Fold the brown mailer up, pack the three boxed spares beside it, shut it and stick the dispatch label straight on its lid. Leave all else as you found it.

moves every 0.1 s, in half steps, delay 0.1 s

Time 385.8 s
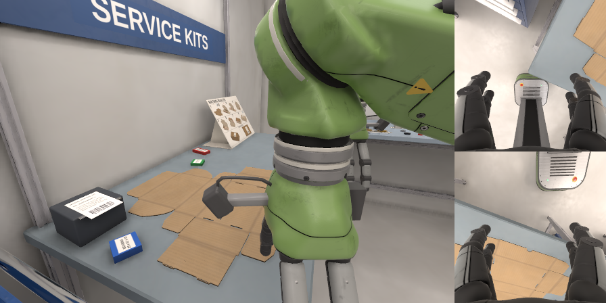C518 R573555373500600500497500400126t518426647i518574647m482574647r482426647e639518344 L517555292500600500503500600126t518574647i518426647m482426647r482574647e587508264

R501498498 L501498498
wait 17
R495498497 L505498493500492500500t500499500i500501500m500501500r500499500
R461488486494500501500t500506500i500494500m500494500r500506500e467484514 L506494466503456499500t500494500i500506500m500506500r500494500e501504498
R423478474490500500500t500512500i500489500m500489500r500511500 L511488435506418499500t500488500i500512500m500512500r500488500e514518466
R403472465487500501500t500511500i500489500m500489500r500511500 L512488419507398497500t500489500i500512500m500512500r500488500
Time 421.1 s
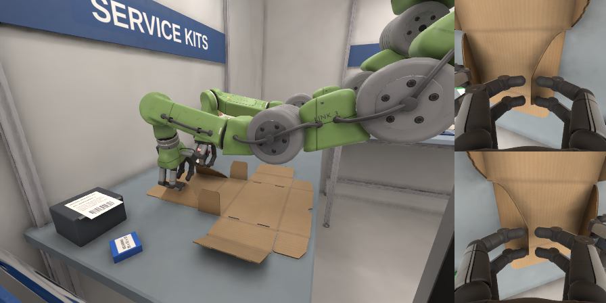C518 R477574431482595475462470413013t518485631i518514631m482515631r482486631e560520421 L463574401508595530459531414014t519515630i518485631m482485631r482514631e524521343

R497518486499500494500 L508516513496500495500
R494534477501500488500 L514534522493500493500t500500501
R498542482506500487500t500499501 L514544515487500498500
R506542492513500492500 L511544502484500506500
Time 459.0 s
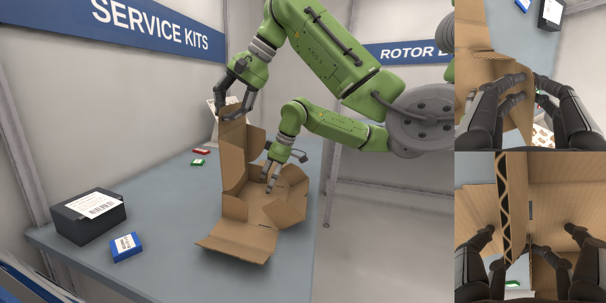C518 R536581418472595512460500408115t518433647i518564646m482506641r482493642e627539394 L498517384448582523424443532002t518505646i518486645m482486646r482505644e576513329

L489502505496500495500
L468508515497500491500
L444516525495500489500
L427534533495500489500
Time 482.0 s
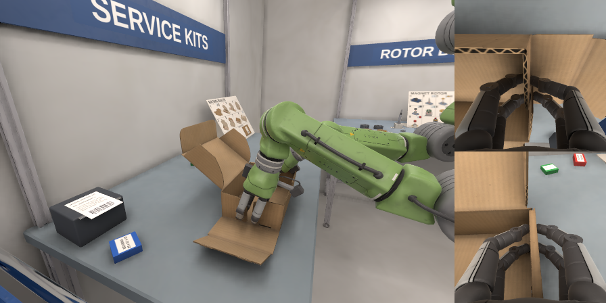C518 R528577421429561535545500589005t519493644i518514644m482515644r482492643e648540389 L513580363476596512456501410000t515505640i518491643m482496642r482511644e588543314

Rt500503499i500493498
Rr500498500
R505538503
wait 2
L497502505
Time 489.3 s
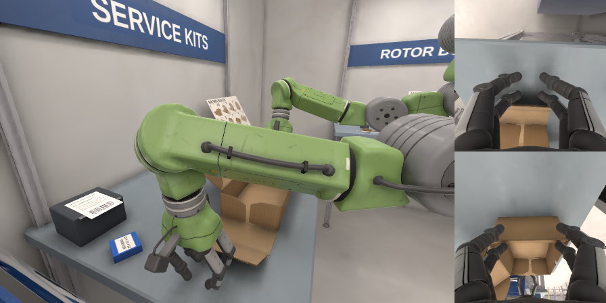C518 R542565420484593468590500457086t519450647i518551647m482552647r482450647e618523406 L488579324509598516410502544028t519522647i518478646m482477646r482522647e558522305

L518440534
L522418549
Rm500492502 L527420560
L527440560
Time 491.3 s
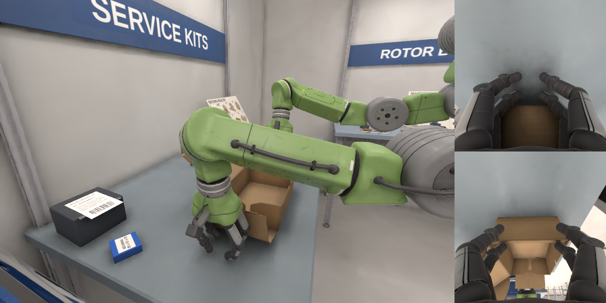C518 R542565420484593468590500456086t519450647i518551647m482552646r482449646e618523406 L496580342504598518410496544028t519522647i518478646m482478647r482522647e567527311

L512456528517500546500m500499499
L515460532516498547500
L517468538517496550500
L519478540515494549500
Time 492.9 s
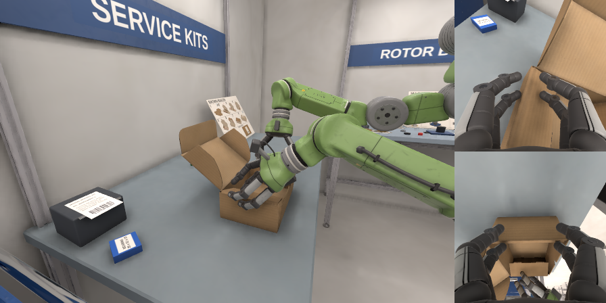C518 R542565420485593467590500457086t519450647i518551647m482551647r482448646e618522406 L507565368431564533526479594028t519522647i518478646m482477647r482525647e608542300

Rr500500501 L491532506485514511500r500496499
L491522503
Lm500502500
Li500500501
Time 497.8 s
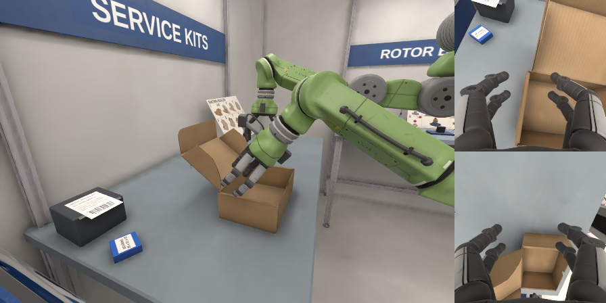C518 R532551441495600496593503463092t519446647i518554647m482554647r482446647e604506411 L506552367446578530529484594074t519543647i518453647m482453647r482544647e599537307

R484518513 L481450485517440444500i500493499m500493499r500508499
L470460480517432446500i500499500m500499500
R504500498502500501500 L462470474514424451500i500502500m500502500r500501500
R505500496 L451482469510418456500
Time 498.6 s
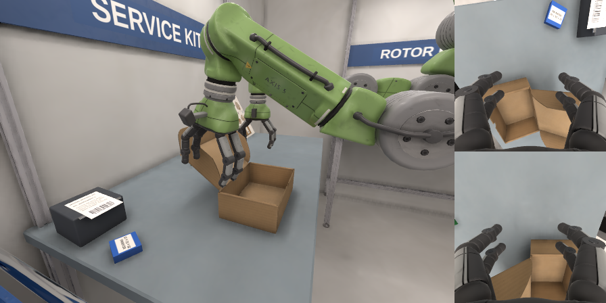C518 R529554444500600500591500458092t519446647i518554647m482554647r482446647e598506412 L487543356483598512418480554094t519555647i518445647m482445647r482555647e564515320

L412530459502408482500
L419542462501412484500
L430556467502418482500
L454552478503440485500
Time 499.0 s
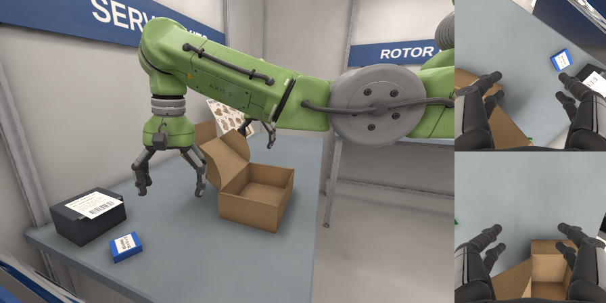C518 R529554444500600500591500458092t519446647i518554647m482554647r482446647e599506412 L469551347495600505401495489094t519555647i518445647m482445647r482555647e547507321

L481526489502472494500
hold
L504498501501500503500
hold
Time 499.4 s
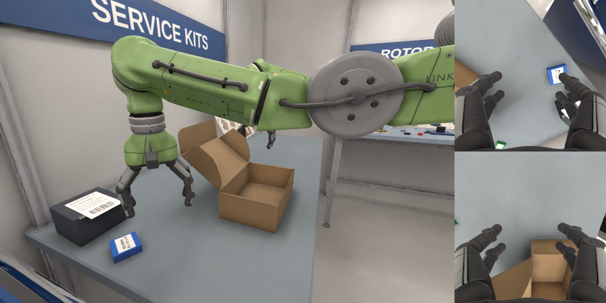C518 R529554444500600500591500458092t519446647i518554647m482554647r482446647e599506412 L465556345499600505405501470094t519555647i518445647m482445647r482555647e539503320

hold
B502498503
B508492509
B516482517
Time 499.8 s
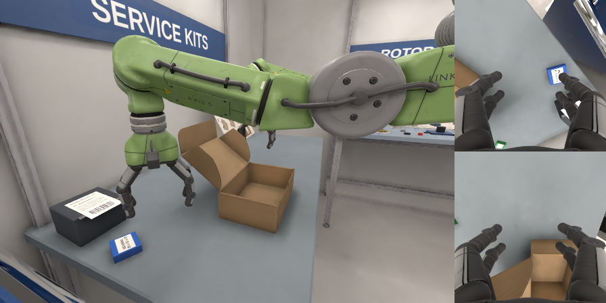C518 R528554444500600500591500459092t519446647i518554647m482554647r482446647e598506413 L465556345499600506405501469094t519555647i518445647m482445647r482555647e539504320

B525472526
B532465533
B539459539
B542455543
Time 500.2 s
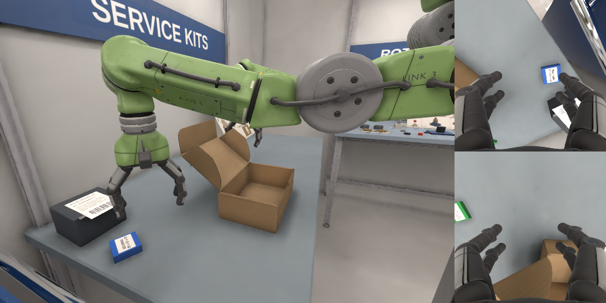C518 R514554450500600500594500466092t519446647i518554647m482554647r482446647e588506423 L459556346499600506408501462094t519555647i518445647m482445647r482555647e536503326

B544454545
B544455545
B542457543
B537461539
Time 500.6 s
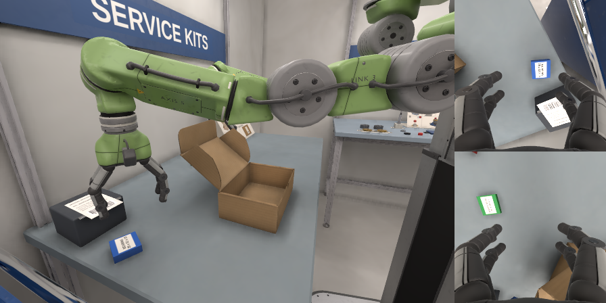C518 R490554457500600500598500479092t519446647i518554647m482554647r482446647e568506439 L449556347498600505414501450094t519555647i518445647m482445647r482555647e529504337

B531466533
B524474525
B515483516
B507492507
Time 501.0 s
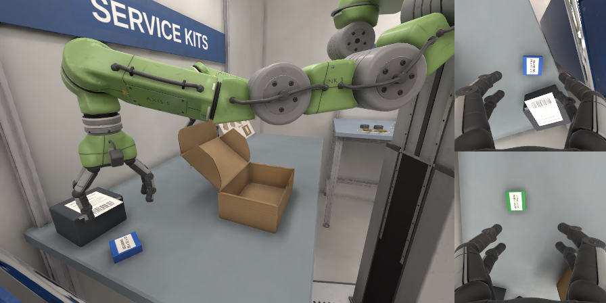C518 R474555460500600500599500488092t519446647i518554647m482554647r482446647e551506450 L443556346498600505419501442094t519555647i518445647m482445647r482555647e523504344

hold
hold
hold
hold
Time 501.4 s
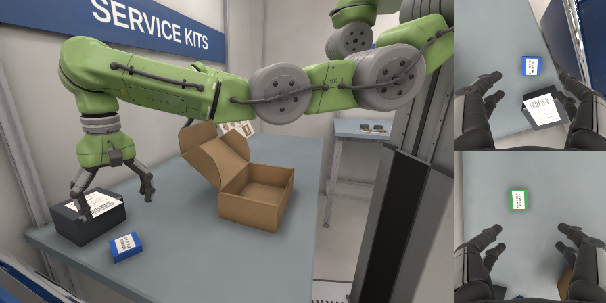C518 R473554459500600500599500489092t519446647i518554647m482554647r482446647e549506451 L443556345497600505419501441094t519555647i518445647m482445647r482555647e522504344

hold
hold
hold
hold
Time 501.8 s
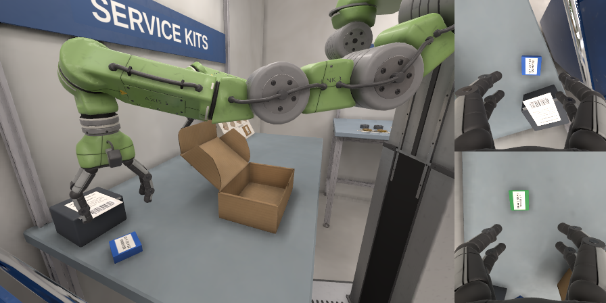C518 R473555459500600500599500489092t519446647i518554647m482554647r482446647e549506451 L443556346497600505419501442094t519555647i518445647m482445647r482555647e522504345

hold
R493500532497494508500t500502500i500498500m500498500r500502500
R482510562495490511500t500505500i500495500m500495500r500506500
R478540572499498502500t500502500i500498500m500499500r500501500
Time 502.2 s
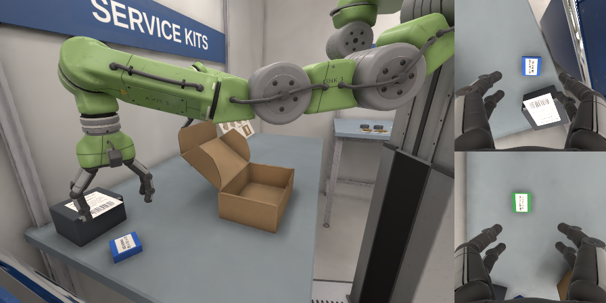C518 R472555463497600499600503491091t519447647i518553647m482553647r482447646e549507452 L443556345497600505419501442094t519555647i518445647m482445647r482555647e522504345

R478564560503508492500
R486548534505508493500r500498500
R498516511i500501500
hold
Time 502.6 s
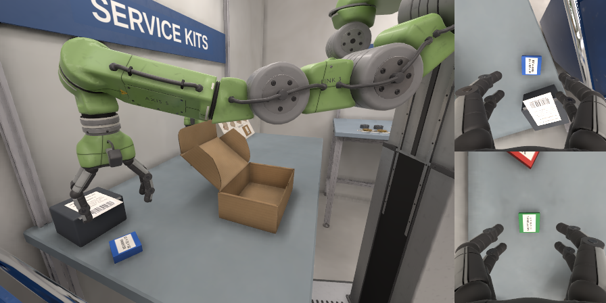C518 R467565474501600500599499489087t519448647i518551647m482552647r482448647e543507458 L443556346497600505419501442094t519555647i518445647m482445647r482555647e522504345

hold
hold
hold
R501500503
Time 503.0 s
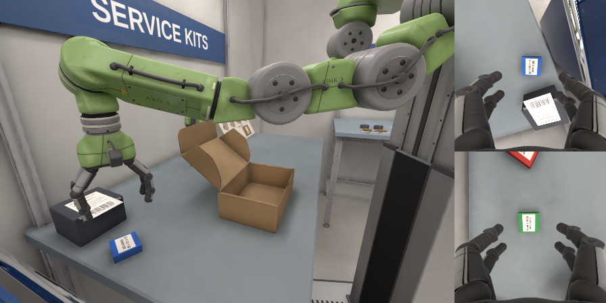C518 R468564473500600500599500489088t519448647i518552647m482552647r482448647e544508458 L443556345497600505419501441094t519555647i518445647m482445647r482555647e522504345

R501500503
R503500502
hold
hold
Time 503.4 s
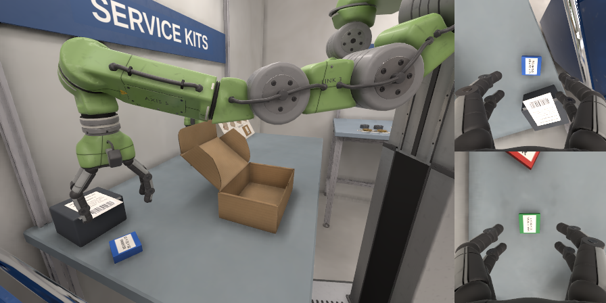C518 R467565474500600500599500489088t519448647i518552647m482552647r482448647e543508458 L443556346497600505419501442094t519555647i518445647m482445647r482555647e522504345

hold
R502526501t500506500i500495500m500495500r500506500
R501554503t500512500i500489500m500489500r500511500
R502570501i500488500m500488500r500512500
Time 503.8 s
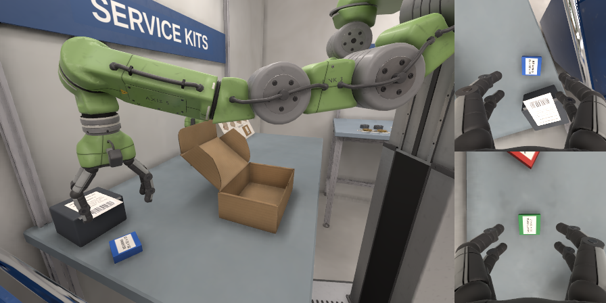C518 R468568474500600500599500489082t519451647i518549647m482550647r482451647e543508458 L443556345497600505419501441094t519555647i518445647m482445647r482555647e522504345

R503570499499498502500t500507500i500488500m500488500r500512500
R504554498t500504500i500488500m500488500r500512500
R503534499t500503500i500490500m500489500r500511500
R503514499t500508500i500495500m500495500r500505500
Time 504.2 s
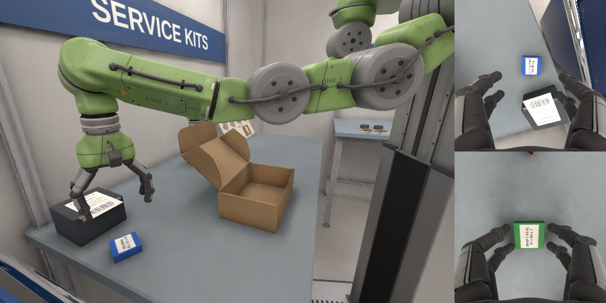C518 R467582474500600500599500490058t519461647i518535647m482535647r482465647e543514458 L443556346497600505419501441094t519555647i518445647m482445647r482555647e522504345

Rt500505500i500500499m500500499r500499500
Rt500505500i500501500m500501500r500500499
Rt500503499i500493499m500493499r500507499
Rt500508498i500484497m500484497r500515497
Rt500513496i500476494m500476494r500521495
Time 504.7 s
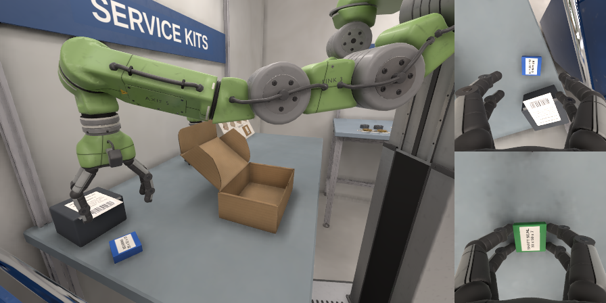C518 R467583474500600500599500489052t519466647i518533647m482534647r482466646e543515458 L443556345497600505419501441094t519555647i518445647m482445647r482555647e522504345

Rt500514497r500521495
hold
Ri500480495r500522495
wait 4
R499470487498502499500 L503526499t500495500i500504500m500505500r500495500
R493442468495506497500 L504556498t500490500i500510500m500511500r500489500
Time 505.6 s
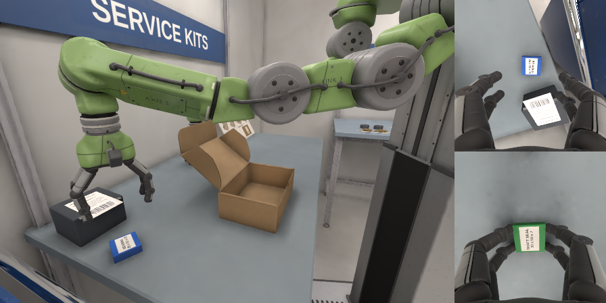C518 R468583474500600500599500489048t519467646i518531646m482531646r482468646e543515458 L443557345497600505419501442093t519555647i518445647m482445647r482555647e522504345

R486424447493510495500 L503570495t500489500i500511500m500512500r500489500
R481422432492514494500 L502568494499498502500i500511500m500512500r500489500
R478420422492518494500 L502570497t500496500i500511500m500512500r500488500
R482422420495522494500 L504570501t500497500i500512500m500512500r500488500
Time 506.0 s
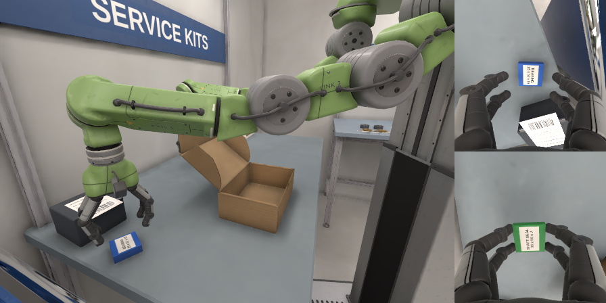C518 R464567462503600495598496481048t519467646i518531646m482531646r482468646e540508455 L443572345498600504419501441070t519543647i518457647m482459647r482543647e522508344

R485422419496524495500 L504554501t500495500i500511500m500505500r500490500
R486422421496526495500 L504532501t500492500i500505500m500505500r500495500
R489420420496530495500 L504516501t500500499m500502500r500498500
R493420418499532494500 Lt500498499i500507498m500509498r500492498
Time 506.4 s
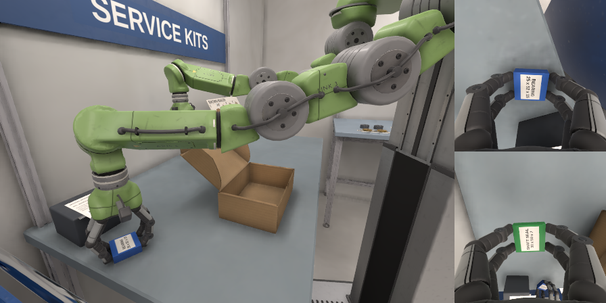C518 R460550444505599491593492463048t519467646i518531646m482531646r482468646e534498448 L443582345497600504419500441055t519537647i518466647m482466647r482535647e522510344

R498422418501534496500 Lt500494499i500515497m500516497r500484497
R499424420501536496500 Lt500487498i500521494m500523494r500477494
R505424419502540497500
R512424419504544498500 Li500519495m500521495
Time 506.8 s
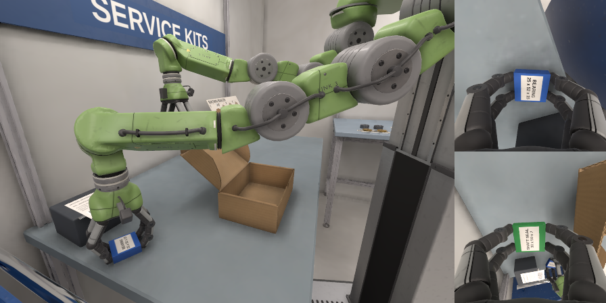C518 R459534426506599490579490440048t519467646i518531646m482531646r482468646e531488440 L443583345497600504419500441051t519536646i518469646m482468646r482534647e522511345

R523428416506550499500
R533432416506556499500
R551448418506564499500e529476457 Le496496499
R569464424508568498500e544488457
